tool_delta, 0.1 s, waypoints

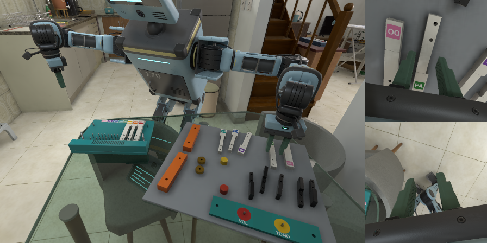R -547 342 815, 0 100 0, -61 0 79, 32. L 330 433 492, 0 100 1, -95 0 32, 32. Base. Camera 479, 1 55 83, 100 -2 0

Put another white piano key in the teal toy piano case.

R500500501499500499500 L500498518500500501500 B500500500
